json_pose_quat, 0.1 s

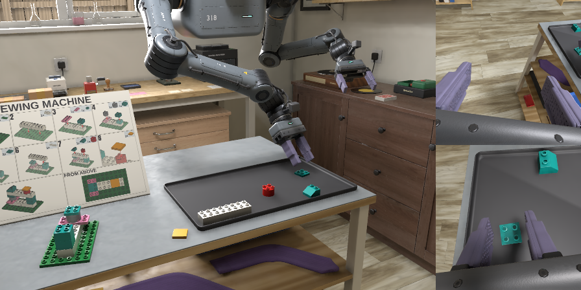R 468 35 54, 66 12 -74, 18 -98 0, 44. L 295 395 202, 82 -27 -51, -34 -94 -5, 94. Base. Camera 1356 -631 471, -86 39 -32, 42 91 -3
{"right": {"position": [0.468, 0.035, 0.054], "rotation": [0.031, -0.930, -0.087, -0.357], "gripper": 0.044}, "left": {"position": [0.295, 0.395, 0.202], "rotation": [0.063, 0.855, -0.162, 0.489], "gripper": 0.094}, "base": [0.000, 0.000, 0.000]}

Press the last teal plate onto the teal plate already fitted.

{"right": {"position": [0.468, 0.038, 0.050], "rotation": [0.032, -0.930, -0.087, -0.356]}}
